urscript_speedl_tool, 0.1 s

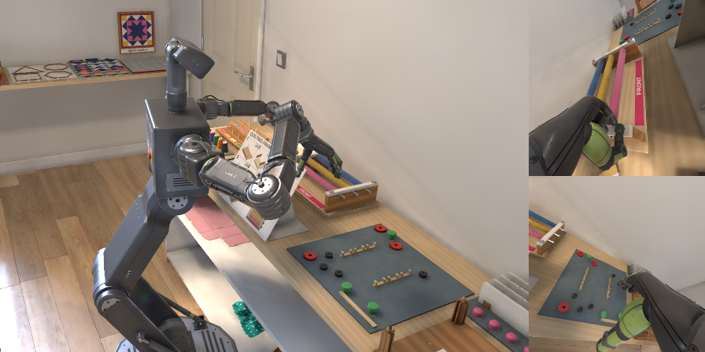R 198 685 1437, 0 100 0, 98 0 22, 96, tips 15 -12 123, 21 106 124, 4 106 125, -13 107 122, -28 104 102. L 155 946 2124, -1 100 -1, -85 0 52, 7, tips 18 -31 107, 18 -61 108, 6 -44 65, -10 -42 57, -22 -41 52. Base. Camera 1857, 3 44 90, 100 -6 0

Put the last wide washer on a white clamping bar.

speedl(in_tool([0.000, 0.000, 0.000, 0.00, 0.00, 0.00]), a=5) # right
rq_move(0) # right
set_thumb([0.000, 0.000, 0.000]) # right
set_index([0.000, 0.000, 0.000]) # right
set_middle([0.000, 0.000, 0.000]) # right
set_ring([0.000, 0.000, 0.000]) # right
set_little([0.000, 0.000, 0.000]) # right
speedl(in_tool([0.001, -0.001, 0.019, 0.00, 0.00, 0.00]), a=5) # left
rq_move(255) # left
set_thumb([0.000, 0.000, 0.000]) # left
set_index([0.000, 0.000, 0.000]) # left
set_middle([0.000, 0.000, 0.000]) # left
set_ring([0.000, 0.000, 0.000]) # left
set_little([0.000, 0.000, 0.000]) # left
set_base([0.000, 0.000, 0.00])
